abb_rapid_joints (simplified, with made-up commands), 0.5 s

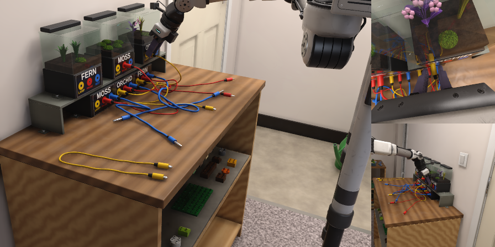R joints 71 107 -97 103 86 -53 37, 828 -173 130, 51 0 -86, -1 -100 0, 24. Torso joints 600. Camera 166 1032 525, 35 -83 -44, -91 -42 5
MoveAbsJ [71.1,106.5,-97.4,102.7,86.4,-53.3,37.1], v10, fine, tool0;
g_MoveTo 24.3;
Set_torso [599.9];

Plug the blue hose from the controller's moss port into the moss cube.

MoveAbsJ [76.2,105.0,-89.6,114.5,90.0,-56.4,27.9], v200, fine, tool0;
